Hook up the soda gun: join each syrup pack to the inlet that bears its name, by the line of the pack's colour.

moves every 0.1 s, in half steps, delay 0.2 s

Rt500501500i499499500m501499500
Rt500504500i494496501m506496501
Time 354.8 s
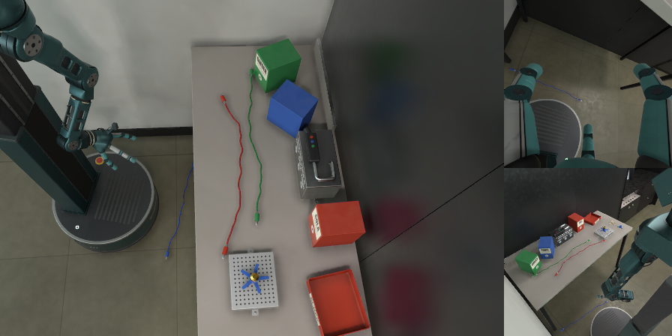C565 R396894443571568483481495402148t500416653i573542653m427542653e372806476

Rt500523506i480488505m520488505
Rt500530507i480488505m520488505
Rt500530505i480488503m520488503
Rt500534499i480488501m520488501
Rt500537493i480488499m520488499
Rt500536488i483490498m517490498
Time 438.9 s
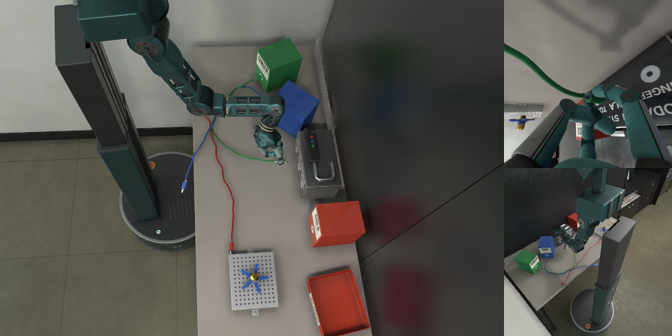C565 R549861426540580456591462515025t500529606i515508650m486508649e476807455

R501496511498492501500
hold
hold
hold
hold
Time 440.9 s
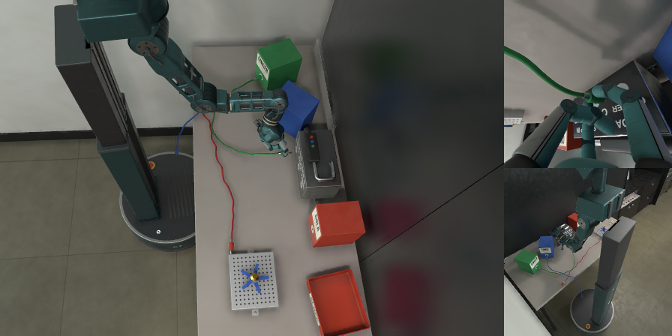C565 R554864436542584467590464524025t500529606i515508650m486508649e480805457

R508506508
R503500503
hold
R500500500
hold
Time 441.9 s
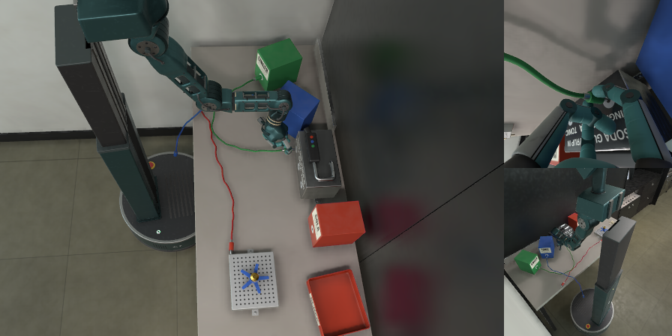C565 R557867441542586472590463522025t500529606i515508650m486508649e483803458

hold
R502500501
R506500502
R510500503
R514500502
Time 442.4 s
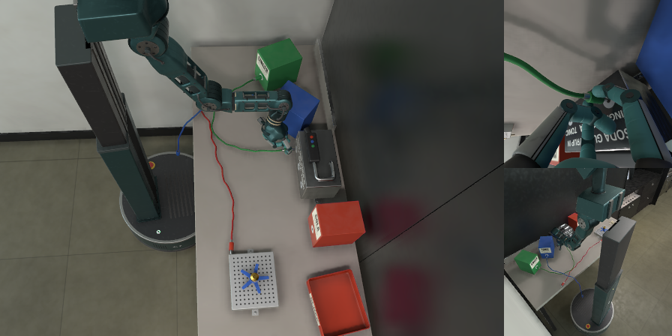C565 R557867441542586472590463522025t500529606i515508650m486508649e483803458

R518498501
R520498501
R522498502
R529498502501500498500
R527500501
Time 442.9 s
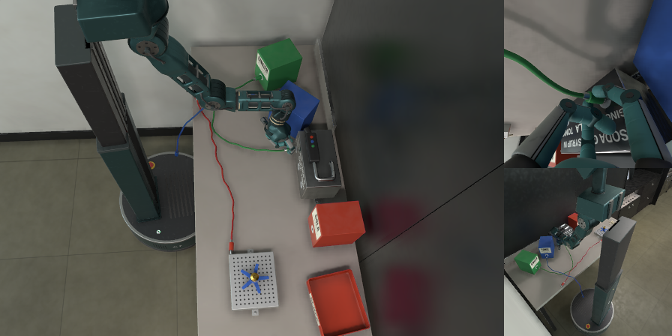C565 R560867441542586472590463522024t500529606i514508650m486508649e487801458

R527498501
hold
hold
hold
R518498501
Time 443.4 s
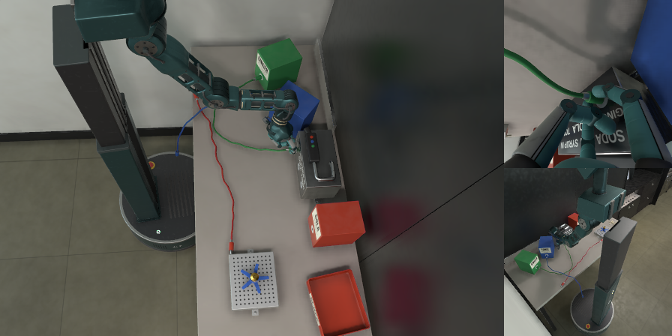C565 R562867441542587472590463522024t500529606i514508650m487508648e490799458

hold
Rt500500499
R516498500
R512498501
R506498500
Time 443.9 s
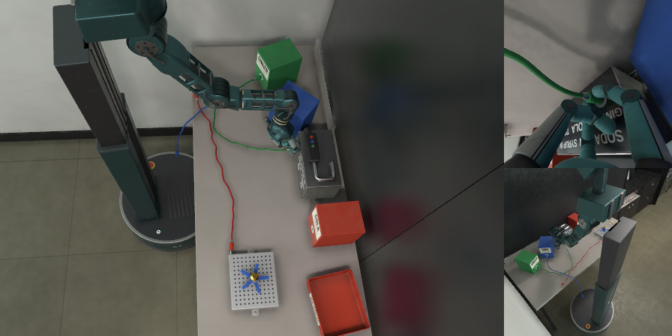C565 R563867441542587472590464522024t500529606i514508650m487508648e491799458

R502498501
R496500499
hold
hold
hold
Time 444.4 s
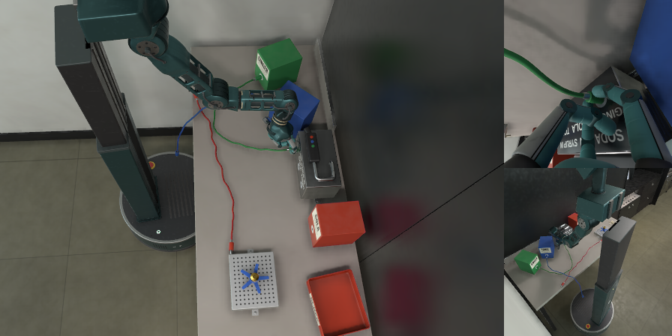C565 R562867441543586473590463522024t500529605i515508650m486508649e489800458

hold
R496500499
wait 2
Rt500500501i501500498m499501498
Ri508505498m492505498
Ri508505498
Ri508505498m492505498
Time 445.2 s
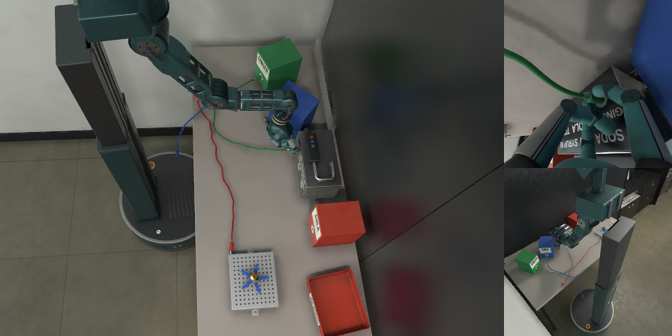C565 R562867441543586473590462522026t500529605i515509650m486508649e488800458

Ri506504502m493504502
Ri502501503m497502504
Ri499499504m501499504
Rm501499503
Rm501500502
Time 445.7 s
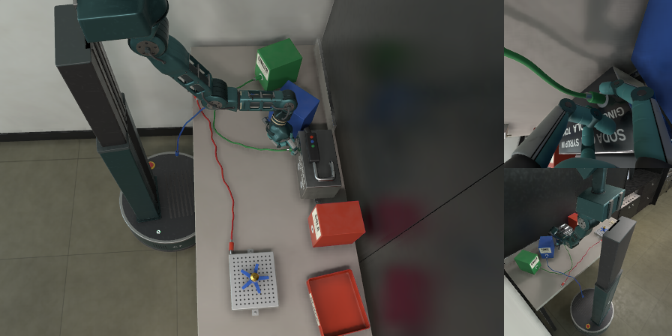C565 R562867441543586472590463522042t500529606i526515650m475514649e488801458

hold
Rm500500501
hold
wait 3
R502498501
hold
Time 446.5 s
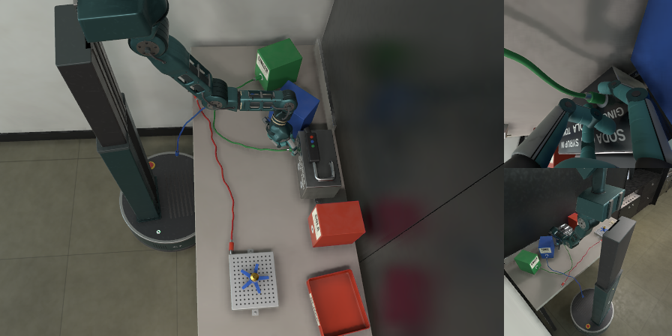C565 R562867441543586473590463522039t500529606i523514652m476514652e488801458

hold
hold
R498496501
R493488502
R484482506501502498500
R475478510504504495500
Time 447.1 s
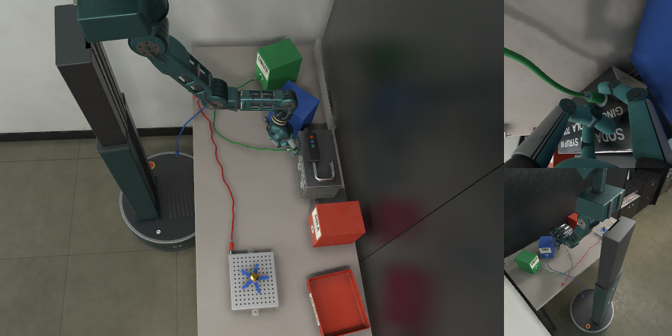C565 R562867441543586473590463522039t500529606i523514652m476514652e488801458

R461478520507508489500
R448482529509512484500
R433492540512518480500
R424498550516522479500
R418498556518526480500
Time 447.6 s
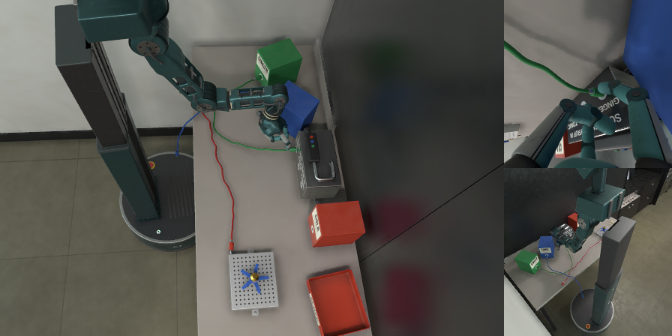C565 R554861445547584473588455515039t500529606i523514652m476514652e476806459

R416496558519528482500
R413492561519530484500
R413486561520530489500
R410482562521530493500
R411480561520530495500
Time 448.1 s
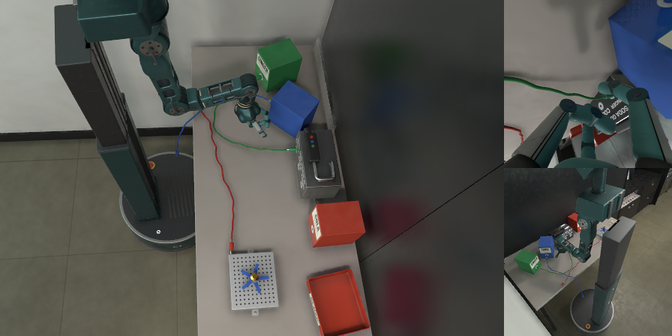C565 R532860460555579474579440487039t500529606i523514652m476514652e451813458

R411476561518530497500
R413472561519530499500
R415470562518530503500
R415470562517530505500
R415468562517530507500
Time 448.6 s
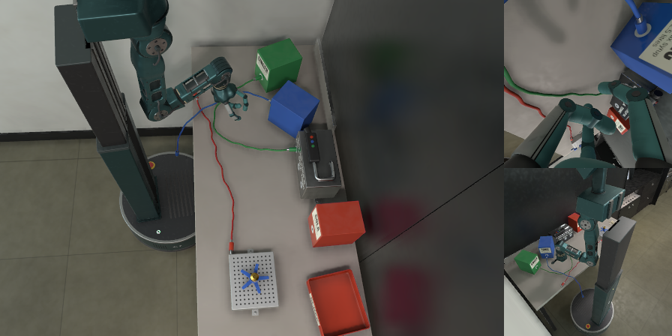C565 R508854476552581473568442456039t500529606i523514652m476514652e436812451

R417466560515530506500
R422466559514528508500
R427470555514526508500
R440474546513522506500
R453480535509516505500
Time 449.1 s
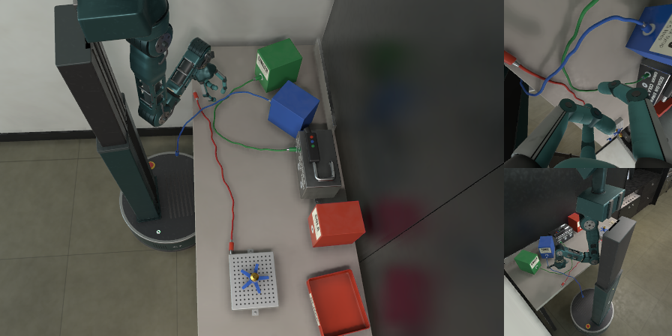C565 R486845492540587472556453432039t500529606i523514652m476514652e437812447

R469488523505512504500
R484492514503506503500
R494496507
hold
hold
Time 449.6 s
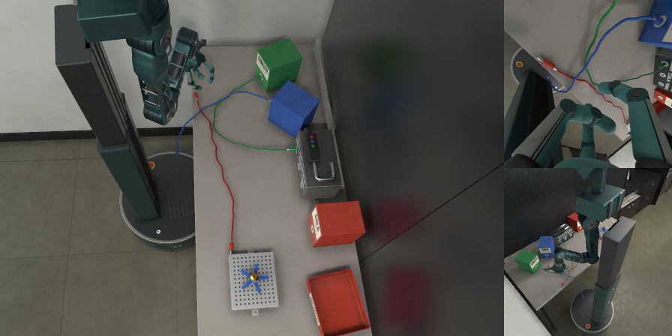C565 R474841500533591474547460422039t500529606i523514652m476514652e440812448

R500500500500502500500
hold
R499500502500500500500
hold
R502500501
hold
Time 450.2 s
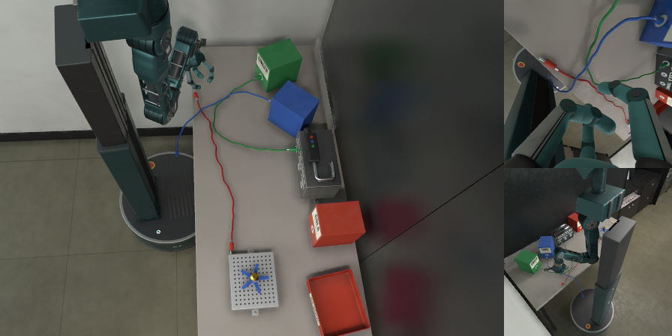C565 R474840501533591474547460421039t500529606i523513652m476514652e440812448

hold
B494500498
B483500494
B471500490
R490498497 B460501486
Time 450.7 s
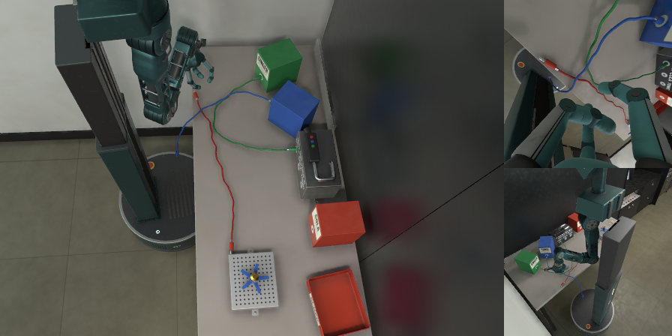C565 R473841500532591474547460421039t500529606i523514652m476514652e440812448

B450501483
B442501482
B436501480
B434501478
B433501478
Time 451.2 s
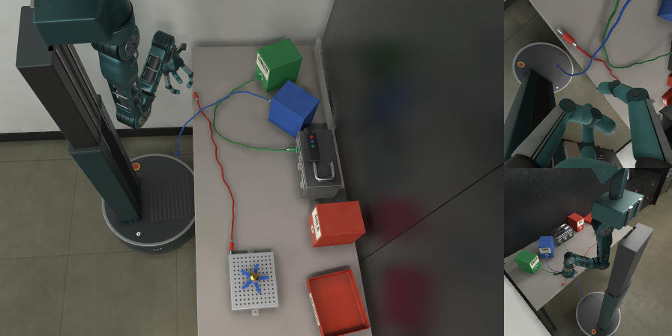C565 R451841493531591472542460419039t500529606i523514652m476514652e418812444

B435501478
B438501479
B445501481
B453501484
B463501488
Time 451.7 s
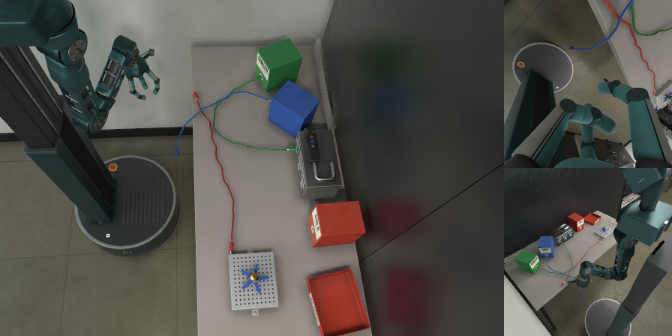C565 R420840485529591470536460415039t500529606i523513652m476514652e383812438

B474500493
B486500497
hold
hold
hold
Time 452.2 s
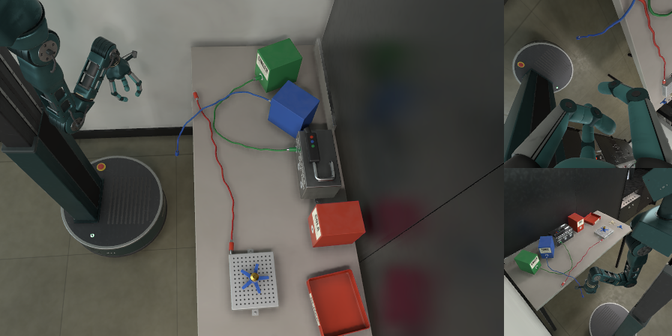C565 R406840482528591469533460414039t500529606i523513652m476514652e365812437

hold
hold
hold
hold
hold
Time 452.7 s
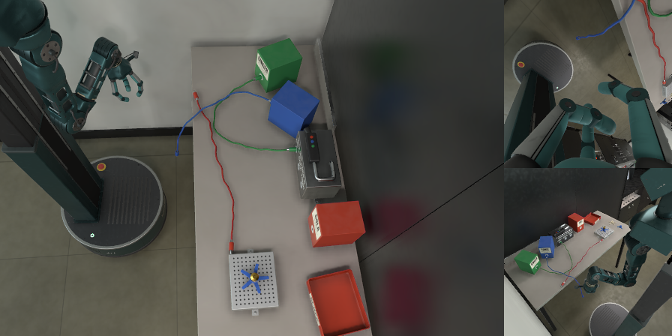C565 R407841482528591469533460414039t500529606i523513652m476514652e365812437

hold
R500502500
R498508500e500508500
R498518500e500520500
R500528500e500532502
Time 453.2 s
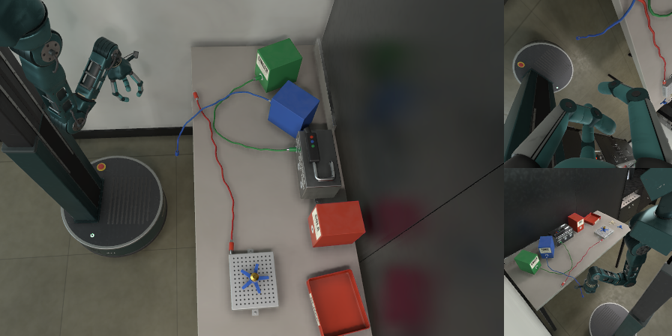C565 R407841483528591469533460414039t500529606i523513652m476514652e365812437

R502538500e500538502
R502546500e498542498
R500554500e496542496
R500552500e496542496
R500544500e498542498
